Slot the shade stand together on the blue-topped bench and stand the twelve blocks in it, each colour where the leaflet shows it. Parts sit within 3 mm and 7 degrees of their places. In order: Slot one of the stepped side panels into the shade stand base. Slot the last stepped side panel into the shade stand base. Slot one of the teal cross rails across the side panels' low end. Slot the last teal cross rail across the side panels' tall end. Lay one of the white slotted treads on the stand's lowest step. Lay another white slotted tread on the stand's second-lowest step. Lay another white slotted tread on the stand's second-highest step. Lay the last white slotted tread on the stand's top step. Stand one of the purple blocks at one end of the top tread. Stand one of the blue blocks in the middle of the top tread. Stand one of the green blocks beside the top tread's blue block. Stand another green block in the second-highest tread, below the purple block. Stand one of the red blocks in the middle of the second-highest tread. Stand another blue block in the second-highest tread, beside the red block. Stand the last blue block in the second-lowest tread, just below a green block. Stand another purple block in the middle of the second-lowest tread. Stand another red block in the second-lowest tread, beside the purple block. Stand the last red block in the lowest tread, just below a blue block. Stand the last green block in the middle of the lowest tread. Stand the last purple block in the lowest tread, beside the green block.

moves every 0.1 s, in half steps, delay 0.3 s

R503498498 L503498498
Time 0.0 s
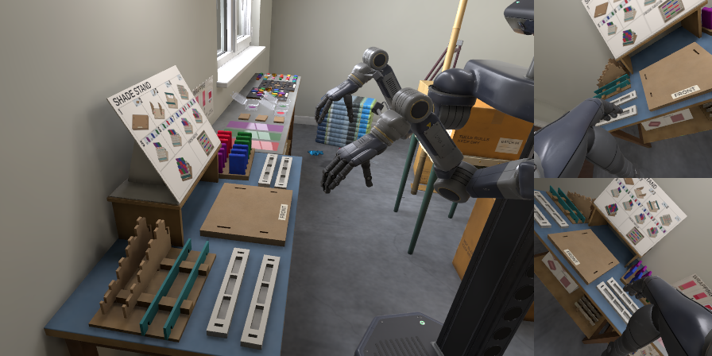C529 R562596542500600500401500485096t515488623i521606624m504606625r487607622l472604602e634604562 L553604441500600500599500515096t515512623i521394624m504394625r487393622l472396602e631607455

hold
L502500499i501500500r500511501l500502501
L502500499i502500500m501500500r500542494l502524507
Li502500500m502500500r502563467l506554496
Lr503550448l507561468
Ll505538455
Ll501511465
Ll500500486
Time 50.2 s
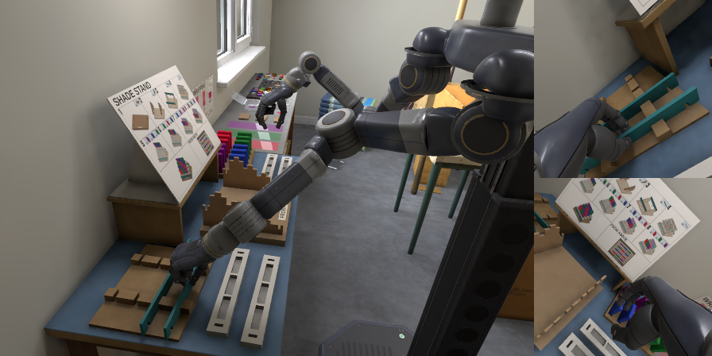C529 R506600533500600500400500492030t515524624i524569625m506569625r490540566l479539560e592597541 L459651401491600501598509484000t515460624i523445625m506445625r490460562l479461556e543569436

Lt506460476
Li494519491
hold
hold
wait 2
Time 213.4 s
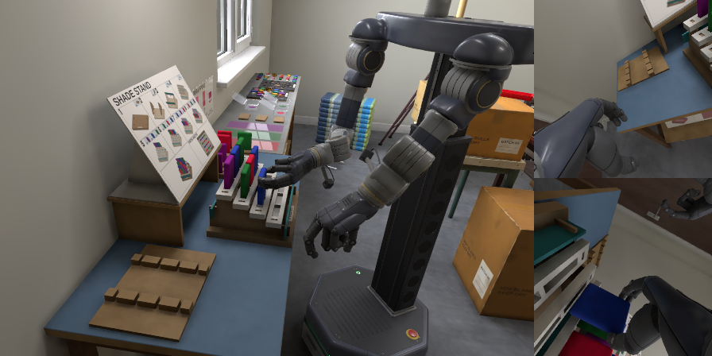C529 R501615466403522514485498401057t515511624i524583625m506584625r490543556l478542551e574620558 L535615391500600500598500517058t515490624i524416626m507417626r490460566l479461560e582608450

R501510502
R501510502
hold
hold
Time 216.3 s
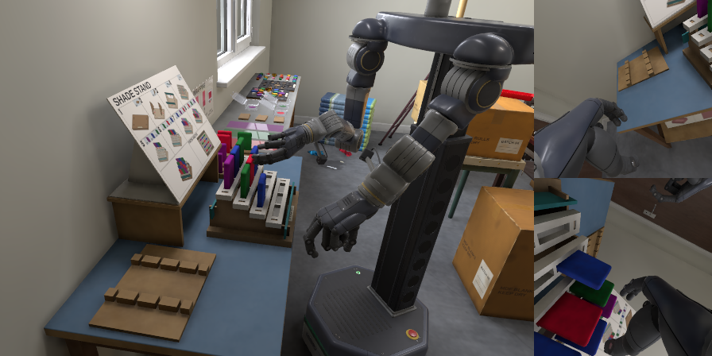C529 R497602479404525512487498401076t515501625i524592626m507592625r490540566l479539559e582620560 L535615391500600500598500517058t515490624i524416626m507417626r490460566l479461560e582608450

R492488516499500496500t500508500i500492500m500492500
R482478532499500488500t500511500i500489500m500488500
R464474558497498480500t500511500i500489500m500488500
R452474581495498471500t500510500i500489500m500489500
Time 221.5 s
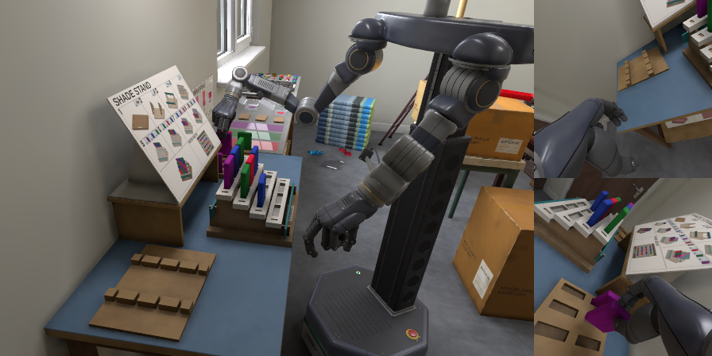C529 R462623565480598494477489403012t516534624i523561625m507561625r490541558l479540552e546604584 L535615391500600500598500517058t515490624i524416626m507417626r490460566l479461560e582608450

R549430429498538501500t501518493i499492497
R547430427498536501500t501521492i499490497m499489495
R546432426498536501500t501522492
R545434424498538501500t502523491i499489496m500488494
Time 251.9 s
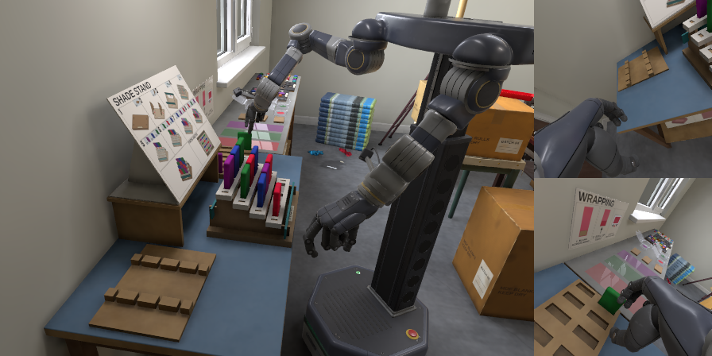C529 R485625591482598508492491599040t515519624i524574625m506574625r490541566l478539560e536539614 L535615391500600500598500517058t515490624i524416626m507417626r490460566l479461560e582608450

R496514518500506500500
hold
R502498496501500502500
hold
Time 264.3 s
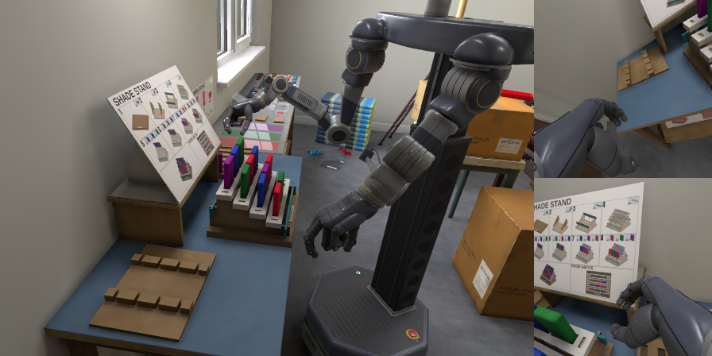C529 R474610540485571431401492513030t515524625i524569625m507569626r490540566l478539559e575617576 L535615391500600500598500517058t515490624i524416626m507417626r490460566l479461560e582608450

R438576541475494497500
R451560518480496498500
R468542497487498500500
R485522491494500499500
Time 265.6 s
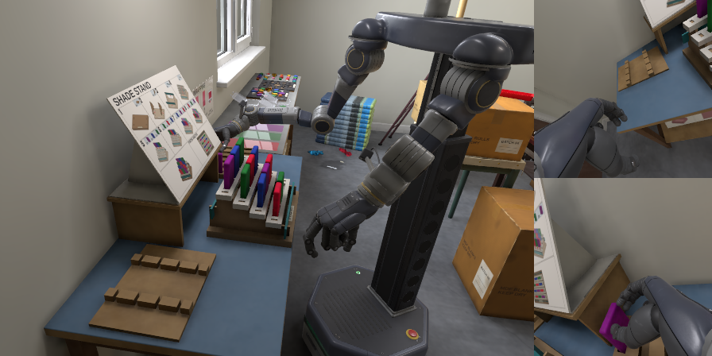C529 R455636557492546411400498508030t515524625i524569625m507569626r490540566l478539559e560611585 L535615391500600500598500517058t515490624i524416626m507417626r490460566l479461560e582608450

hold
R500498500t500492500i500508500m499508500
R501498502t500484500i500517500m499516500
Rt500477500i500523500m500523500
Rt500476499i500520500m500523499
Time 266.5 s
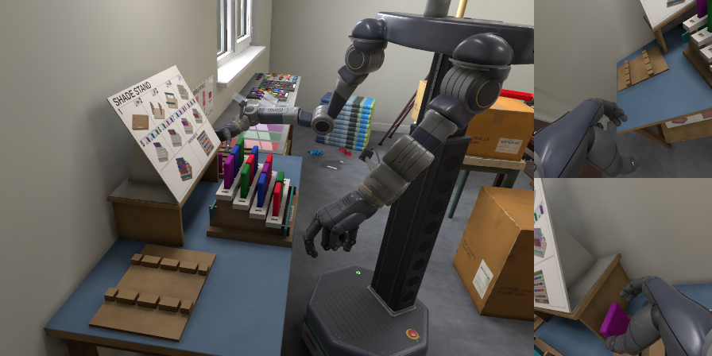C529 R455636557492546411400499508069t515506625i524589626m506589626r490540566l478539559e561611585 L535615391500600500598500517058t515490624i524416626m507417626r490460566l479461560e582608450

R500508477t500514501i500488500m500487501
R501512472t500512500i500490499m500487500
R501514469t500510500i500490500m500490500
R501510479t501510500i500496500m500495499r500500499
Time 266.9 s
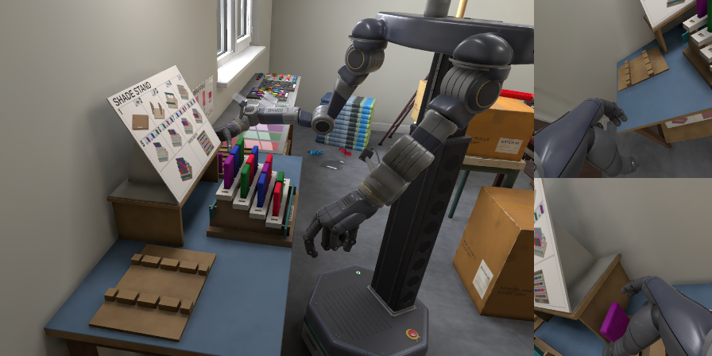C529 R455636557492546411400498508091t515494624i524600626m506600625r490540566l478539559e561611585 L535615391500600500598500517058t515490624i524416626m507417626r490460566l479461560e582608450

R501504492t500501500i500497500m500497500r500499500
R502500499t500509500i499495500m500495500
Rt500526496i499486499m500487498r500500498l501500498
Rt502542489i498479497m500480495r500500497
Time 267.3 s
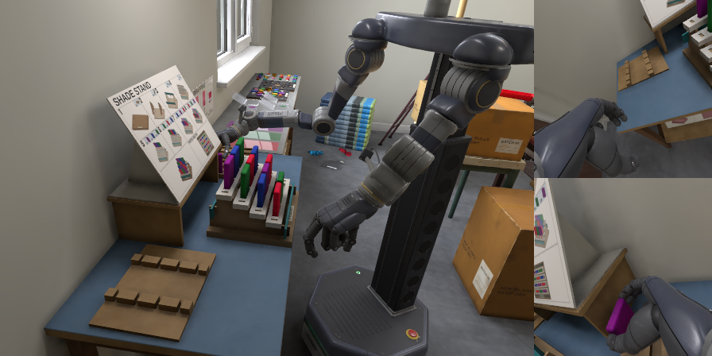C529 R454639550492546412400498508060t515510625i524584626m506584625r490541566l478539559e561612583 L535615391500600500598500517058t515490624i524416626m507417626r490460566l479461560e582608450

Rt502540490i498481497r500500497l501500497
R502490499t502536491r500500497
R502476499t501529494i499485498m499485496r500500497l501500498
R504470512t501521497i500488499m499488498r500500497l500500498
R508474529t500516498i500492499m500491498r500500497l500500498
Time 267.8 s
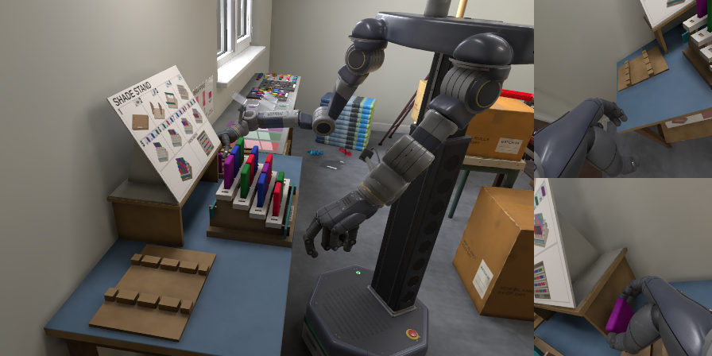C529 R454639550492546412400498508056t516512625i524583625m507582625r490540563l479539557e561612583 L535615391500600500598500517058t515490624i524416626m507417626r490460566l479461560e582608450

R510482543501498502500t500512499i500494500m500493499l500500498
R511484547502498503500t500509500i500496500m500495500r500501497l500501498
R508492539t500508500r500501498
R501502524500498503500t501512499i499495500m500494499l500501499
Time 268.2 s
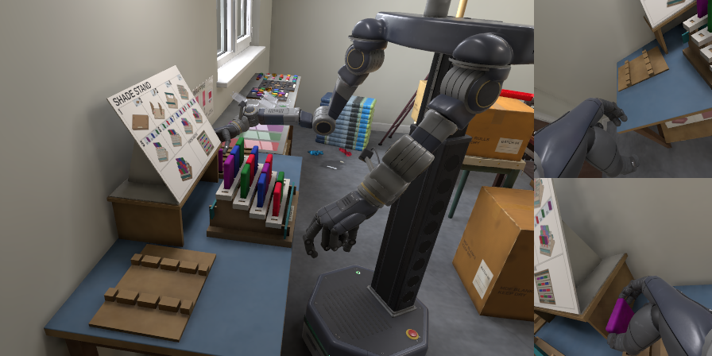C529 R455634553492546412400498508057t515511624i524582625m506582625r490540560l479539554e561611584 L535615391500600500598500517058t515490624i524416626m507417626r490460566l479461560e582608450

R499506511t501518498i499492499m500491498r499502499l500501499
R498502504500500500500t502523497i499490499m499489498
Rl500501499
Rt502521497r500501499
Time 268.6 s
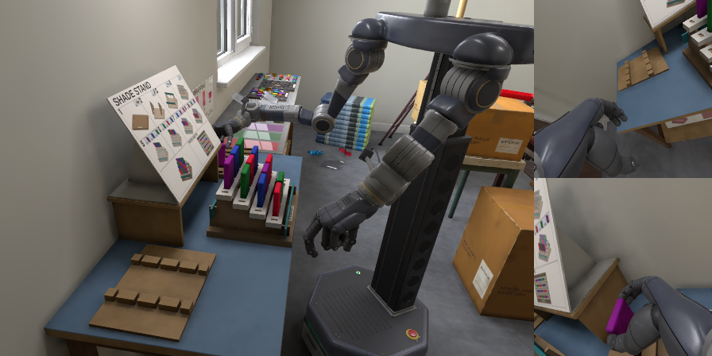C529 R456633562492547412400496507058t514509625i524582626m506582626r490540557l479540552e561610587 L535615391500600500598500517058t515490624i524416626m507417626r490460566l479461560e582608450

Rt502520498i500491499m500490498r500501499
Rt501518498i500492499m500491498
R501502502499502498500t501517498
R500504503498502497500
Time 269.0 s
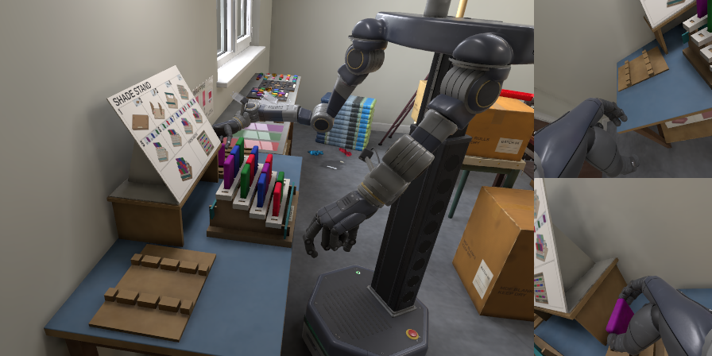C529 R455634562492547412400496507057t515510624i524582625m506582626r490542556l478542551e560610587 L535615391500600500598500517058t515490624i524416626m507417626r490460566l479461560e582608450

R500504503496502495500i499493500
R500504503498502497500t501516499m500492499
R500506500499502498500
R502508499
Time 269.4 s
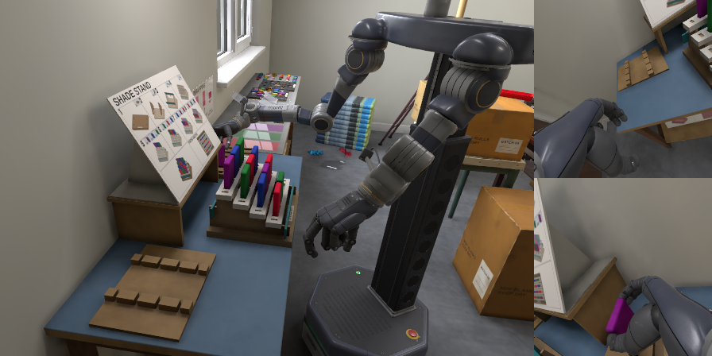C529 R455634562492546412400497507057t515510624i524582625m506582625r490543556l478542551e560610587 L535615391500600500598500517058t515490624i524416626m507417626r490460566l479461560e582608450

R503508498t501518498i500492499m500491498
R503508500
R503506500
R502506499
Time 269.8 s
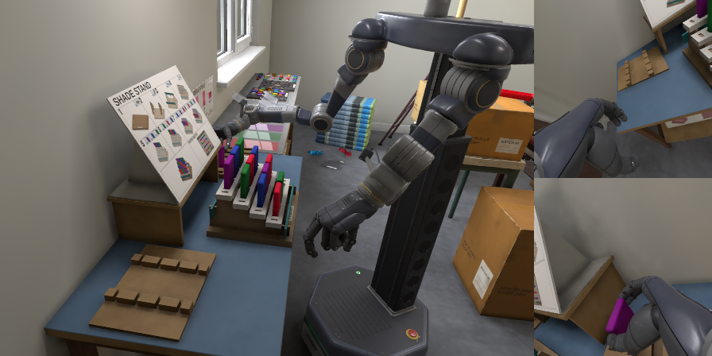C529 R455636563492545411400500509057t515510625i524582626m506582626r490543556l478542551e560609587 L535615391500600500598500517058t515490624i524416626m507417626r490460566l479461560e582608450

R502508499
R503506500
hold
hold
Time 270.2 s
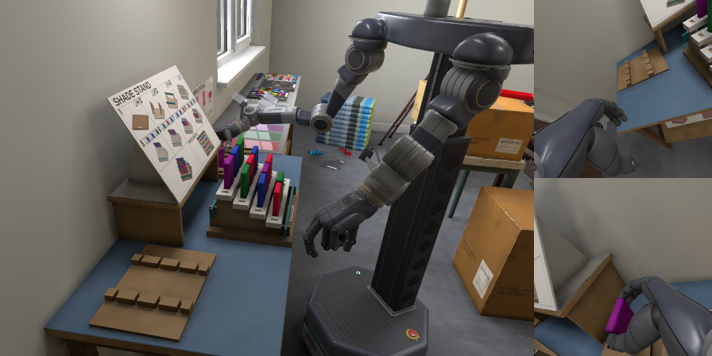C529 R455638563492545411400499509057t515510624i524582625m506582625r490543556l478542551e559610586 L535615391500600500598500517058t515490624i524416626m507417626r490460566l479461560e582608450

Rt501513499i499495500m499494499
Rt500504500i500498500m500498500
Rt500499500i500501500m500501500
Rt500498500i500502500m500502500
R502498499t500497500i500503500m500503500
Rt500496500i500504500m500504500
Rt500493500i500508500m500508500r500500503l501498502
Rt500495500r500499504l501497503
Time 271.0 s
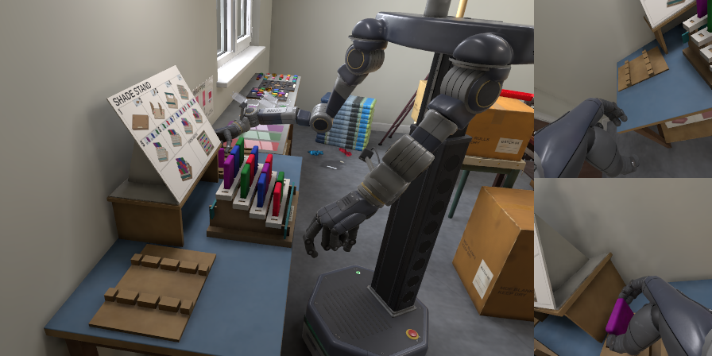C529 R455639563492545411400499509061t515508625i524584625m507584625r490543556l478542551e559610586 L535615391500600500598500517058t515490624i524416626m507417626r490460566l479461560e582608450

Rr500498507l501498506
Rr500499504
Rr500501503l500500503
Rr500500502l500500502
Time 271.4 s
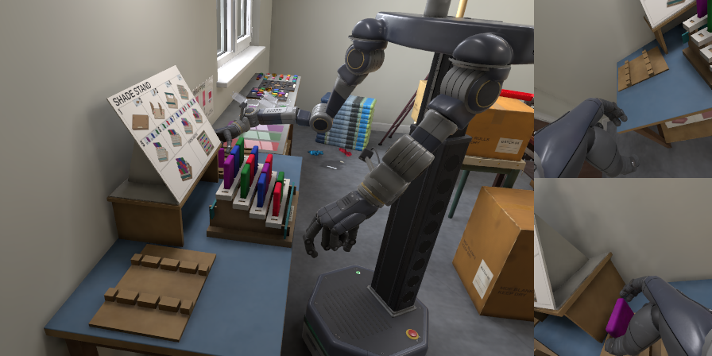C529 R455639563492545411400499509075t515502625i524591625m507591626r490542558l479540553e559609586 L535615391500600500598500517058t515490624i524416626m507417626r490460566l479461560e582608450

R503494500r500500502l500500502
R503478500e503496510
R503464500501498502500r500499501
R503460500504492505500r500499501
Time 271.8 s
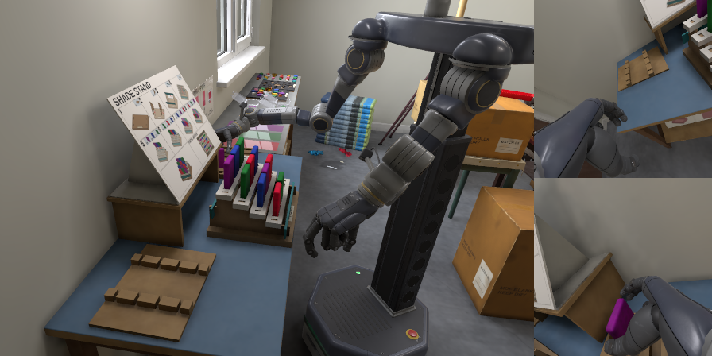C529 R455639563492545411400499509076t515501625i524592625m507592625r490542563l479539558e559609586 L535615391500600500598500517058t515490624i524416626m507417626r490460566l479461560e582608450

R500468500509486508500
R498480501514480515500r500500501
R500492500515476516500
R502496499510484510500
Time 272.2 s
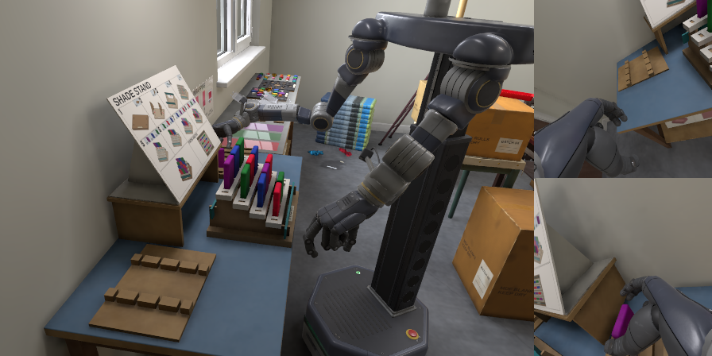C529 R455633563494546411400498506076t515501625i524592625m507592625r490541565l478539559e559608588 L535615391500600500598500517058t515490624i524416626m507417626r490460566l479461560e582608450

R503498500
hold
hold
R502490499502494503500t500504500i500495500m500496500
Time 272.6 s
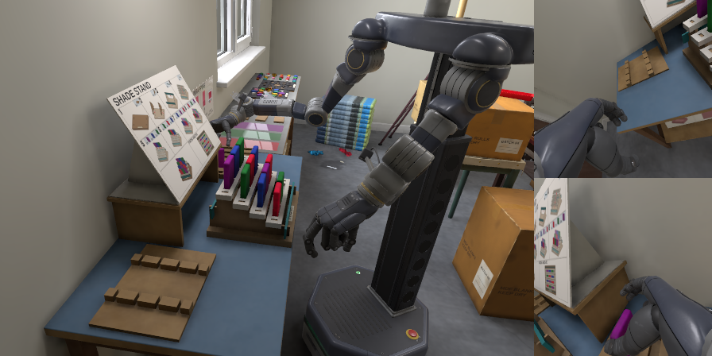C529 R455631563501554416401489492076t515501625i524592625m507592625r490541566l478539559e554605591 L535615391500600500598500517058t515490624i524416626m507417626r490460566l479461560e582608450

R502482499506488508500t500511500i500488500m500488500
R500486500511482511500t500511500i500488500m500488500
R502494499517476515500t500511500i500488500m500488500
R502496499518472519500t500509500i500495500m500495500
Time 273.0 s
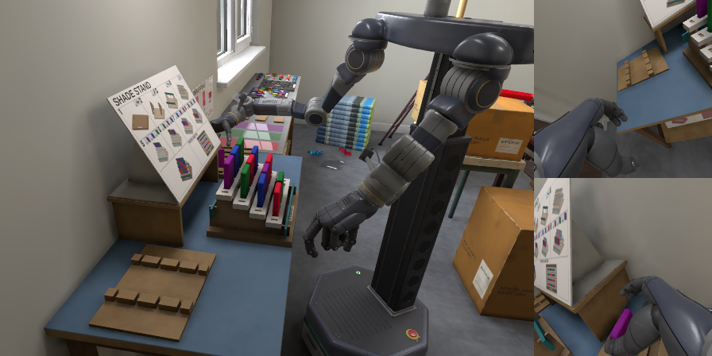C529 R455631563502555416401489491076t515501625i524592625m507592625r490541566l478539559e554604592 L535615391500600500598500517058t515490624i524416626m507417626r490460566l479461560e582608450

R502498499518470519500t500503500i500495500m500495500
R502496499519472518500t500502500
R500494497519472518500t500502500
R502496496518472516500t501512498i499494499m500494498r500500498l500500499
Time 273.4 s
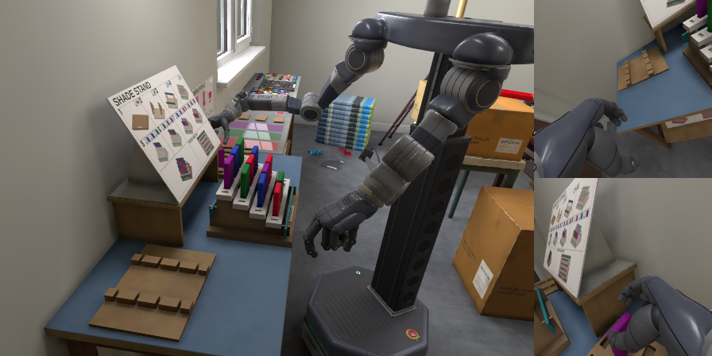C529 R455629564509563423405481474049t515514625i524577625m506578626r490541566l478539559e548600594 L535615391500600500598500517058t515490624i524416626m507417626r490460566l479461560e582608450

R502496496516472518500t500503500i499498500m500498500r500499500l501500500
R502496496518470519500t500499500i500501500m500501500r500500501
R502494496519470518500r500500501l500500501
R503496498519472518500
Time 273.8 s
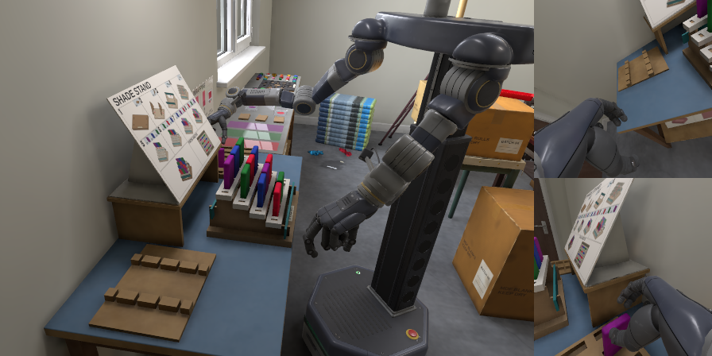C529 R455629564515575435417474451041t515518625i524574625m506574625r490541566l478539559e541594594 L535615391500600500598500517058t515490624i524416626m507417626r490460566l479461560e582608450

R504498499519472518500i500501500
R504498499518472516500e478472502
R504500502516472518500
R504500505518472519500
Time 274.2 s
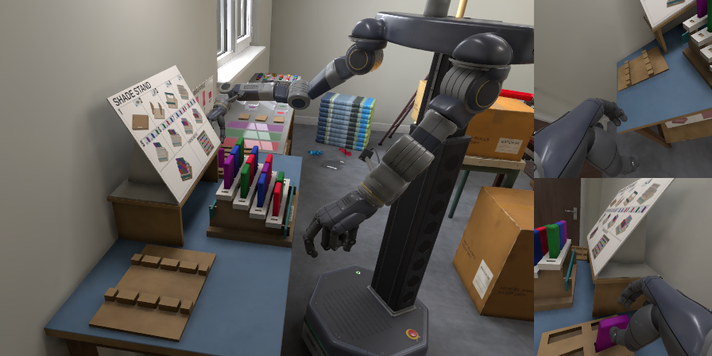C529 R455629564516586452436472428040t515520624i524574625m507574625r490540566l478539560e535588594 L535615391500600500598500517058t515490624i524416626m507417626r490460566l479461560e582608450

R504500502519472518500
R505496496519472518500
R505494493518470519500
R506492485516472518500
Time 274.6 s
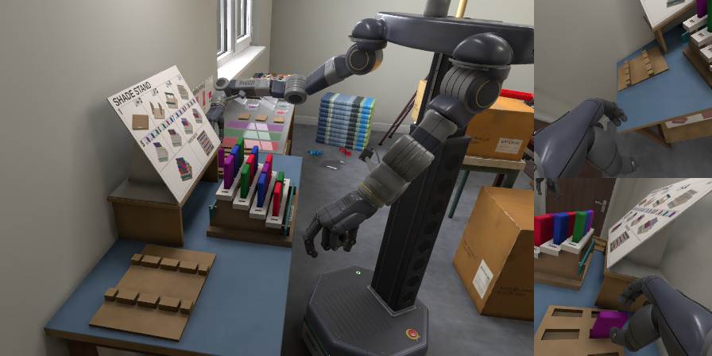C529 R455630565513594468457476413040t515519624i524574625m507574625r490540566l478539560e531584594 L535615391500600500598500517058t515490624i524416626m507417626r490460566l479461560e582608450

R506492478518474516500
R506500478515478513500
R504508482509486508500
R503506490504494505500
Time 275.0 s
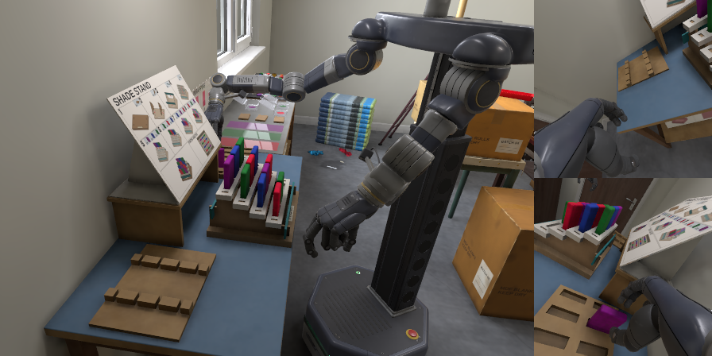C529 R455629564505598483481484403040t515519624i524574625m507574625r490540566l478539560e530582594 L535615391500600500598500517058t515490624i524416626m507417626r490460566l479461560e582608450

R503500498
hold
hold
hold
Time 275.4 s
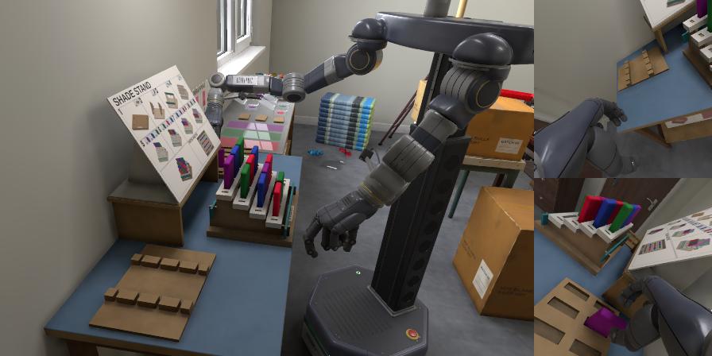C529 R455630561499600492493491401040t515519624i524574625m507574625r490540566l478539560e529582593 L535615391500600500598500517058t515490624i524416626m507417626r490460566l479461560e582608450

hold
R502508499t500508500i500492500m500492500
R502516499t500512500i500488500m500488500
R502524499t500512500i500488500m500488500
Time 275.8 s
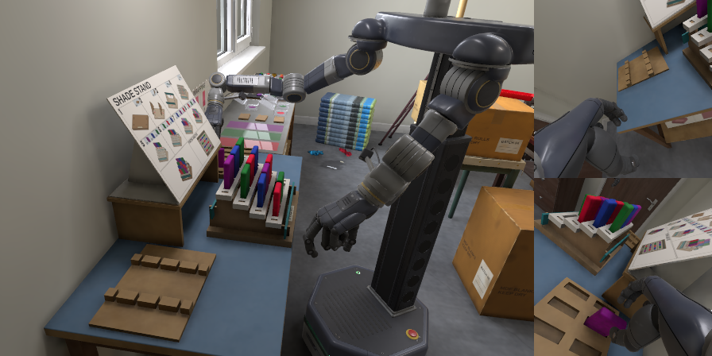C529 R455630561499600491493491401040t515519624i524574625m507574625r490540566l478539560e530583593 L535615391500600500598500517058t515490624i524416626m507417626r490460566l479461560e582608450

R502526499t500503499i500498499m500498499
R503522498t501516495i499492498m499492497r500500498l501500498
R503514498t500502500i500497500m500497500r499500500l501500500
Rt500497501i500502501m500501501
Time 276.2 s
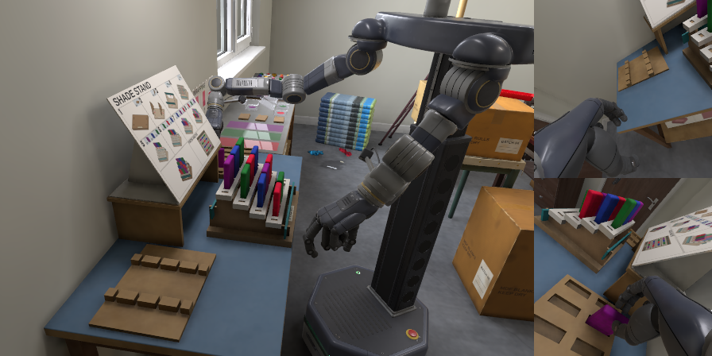C529 R455635561499600491493491401017t515531624i524562625m507562625r490540566l478539560e529583592 L535615391500600500598500517058t515490624i524416626m507417626r490460566l479461560e582608450

R503504500499502498500t501513496i499495498m500494498r500500499l500500499
Rt504530486i498487494m499487493r501500497l500500497
R503496500500500500500t505535482i497483493m499483491
R504480499t504532483r500500497l501501497
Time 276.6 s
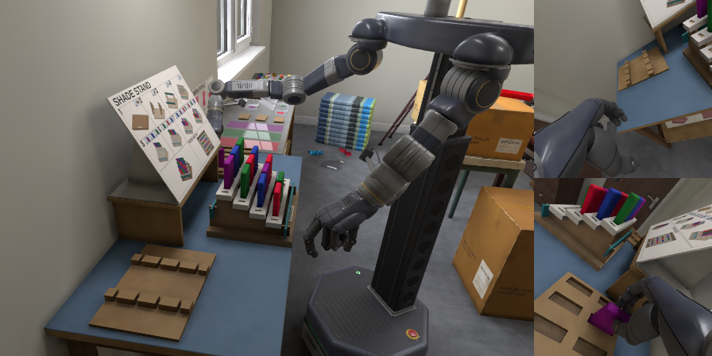C529 R455637561499600491493491401016t515531624i524562625m506562625r490540566l479539559e529584591 L535615391500600500598500517058t515490624i524416626m507417626r490460566l479461560e582608450

R506464498t504534482i497480492m499481490r500500497
R519446498498508501500t504533483l501501498e523504530
R535434496498520501500t504531485i498481493m498482491r500500497l500500498
R551430488498530501500t503529486i498485494m496484492l500500498
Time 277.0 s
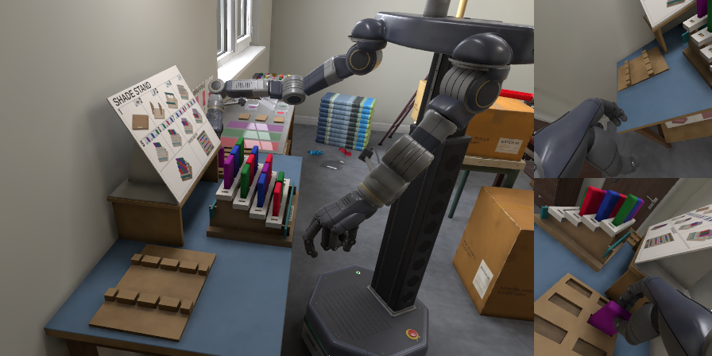C529 R455635561500600491492491401011t516536623i522562625m507561624r490540562l479540556e529584591 L535615391500600500598500517058t515490624i524416626m507417626r490460566l479461560e582608450

R562426479498536501500t503527488i498487495m496485493r500501497l500500498
R567424465498538501500t503524490i498488496m497487494l500501498
R566422454498538501500t503522491i498489496m498487495
R561422442498538501500t503521492m498488495r499501499e535518506
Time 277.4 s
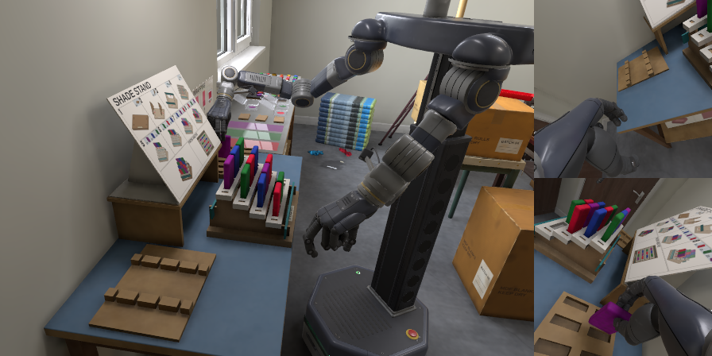C529 R463622559497599490475490404011t515535623i524560625m508561624r490540559l479540553e539588599 L535615391500600500598500517058t515490624i524416626m507417626r490460566l479461560e582608450

R558424437498536501500t503520492i498490496l500501499e518508504
R555428431497536500500m499489495r499501499e500502497
R553430425497538500500t502520493i499491497m499490496r500501499
R548434419498538501500t502521492i499489496m499489495r500502499
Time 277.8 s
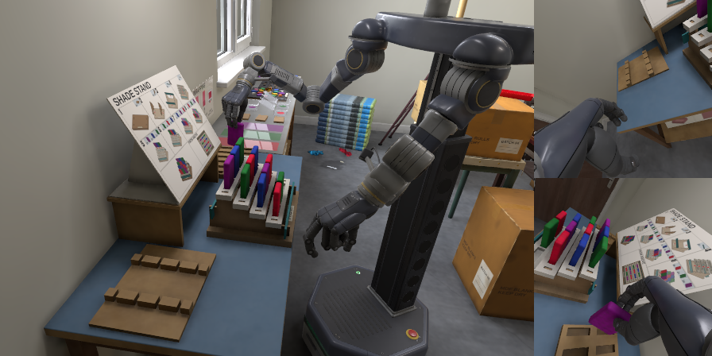C529 R476605548492599491449489415012t515534623i524561625m507560625r490541557l478541551e551596602 L535615391500600500598500517058t515490624i524416626m507417626r490460566l479461560e582608450

R543440416498538501500t502523491i498489496
R538450412498538501500
R537458410497540502500
R538468409496540501500e410452433
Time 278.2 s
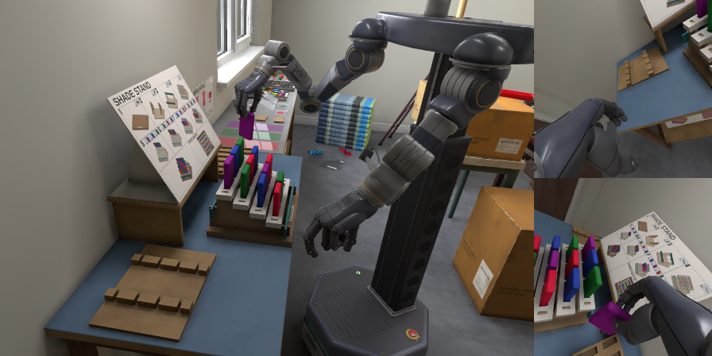C529 R486590532489599493427487433012t515534623i524561625m506560625r490543556l478542551e548594600 L535615391500600500598500517058t515490624i524416626m507417626r490460566l479461560e582608450

R542478411497538500500i499488496
R552494417498538501500
R562510424498538501500m500488494e440456400
R570526437498534501500e444424425
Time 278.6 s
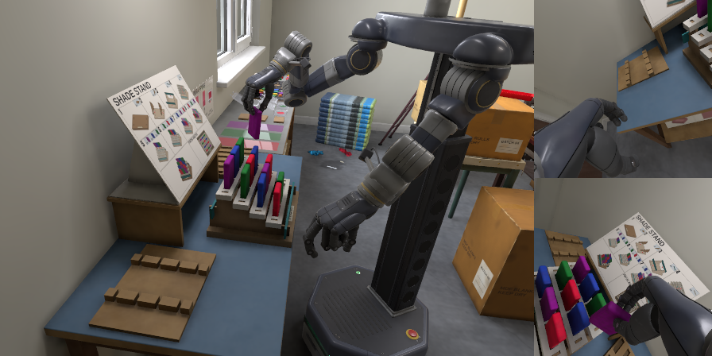C529 R494582512486599495411485458012t515534623i523561625m506560625r490543556l478542551e529586589 L535615391500600500598500517058t515490624i524416626m507417626r490460566l479461560e582608450

R573534453498530501500e443374440
R578542470498530501500e450342433
R586548483497532500500t502522491i498490496m498489495e472348405
R578556500497532500500e494384401
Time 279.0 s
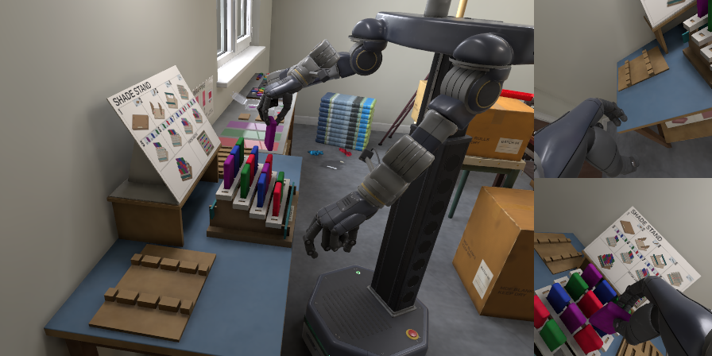C529 R507586497484599498403484483012t515534623i524560625m507560624r490543556l478542551e515574569 L535615391500600500598500517058t515490624i524416626m507417626r490460566l479461560e582608450

R556564517499530498500e505444425
R525576526499524498500e507484457
R491588525499514498500t502523490i498489496e502482486
R469582519499506498500e502476499
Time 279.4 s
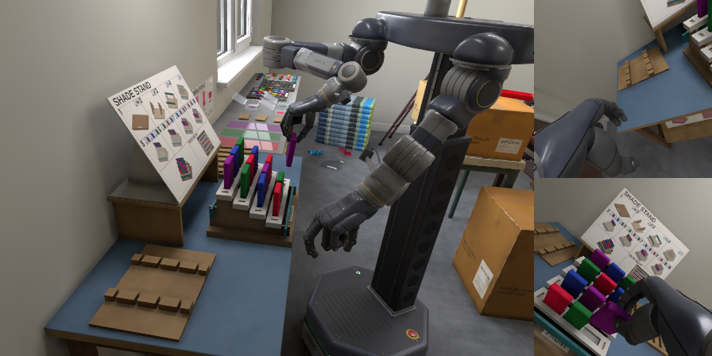C529 R523597494481598501402481505012t515534623i523561625m506560625r490543556l478542551e508543550 L535615391500600500598500517058t515490624i524416626m507417626r490460566l479461560e582608450

R470560513e501496507
R481534508t503524490i499488496m500488494e499508511
R494514502e499506506
Rt503525490m499487494
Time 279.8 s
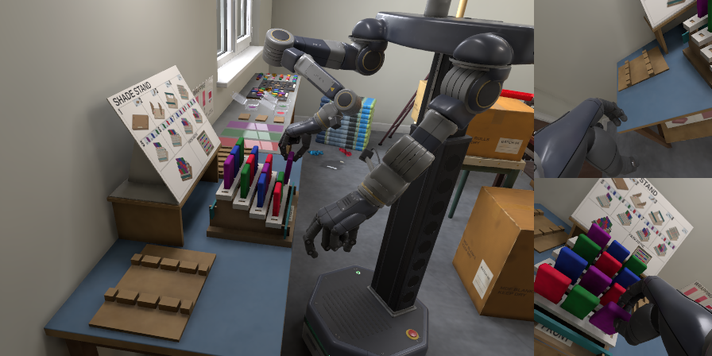C529 R521615499482598502403482515012t515534623i523561625m506560625r490543556l478542551e509539544 L535615391500600500598500517058t515490624i524416626m507417626r490460566l479461560e582608450

Rt502525490
Rt502524490m499488494
R502500503500502500500t502523491
Ri498489496m500489495
